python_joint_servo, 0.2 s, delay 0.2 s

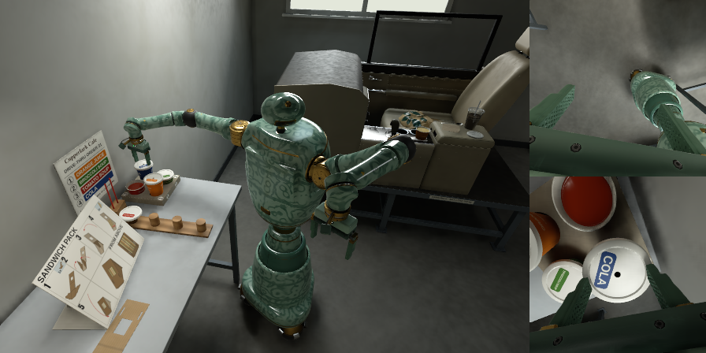R joints 93 84 -90 57 -122 106 -80, 361 -710 150, 0 0 -100, 32 -95 0, 74. L joints 14 131 -2 105 164 -104 42, 353 448 372, 0 0 -100, 0 -100 0, 110. Torso joints 345. Base. Camera 955 739 1072, -60 -55 -58, -68 73 1
right.servo_j([1.628, 1.473, -1.567, 0.990, -2.134, 1.846, -1.394])
right.gripper.move(0.074)
left.servo_j([0.236, 2.295, -0.035, 1.831, 2.860, -1.807, 0.739])
left.gripper.move(0.110)
torso.move(0.345)
base.move(0.000, 0.000, 0.000)

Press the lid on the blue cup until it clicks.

right.servo_j([1.597, 1.471, -1.573, 0.989, -2.096, 1.803, -1.373])
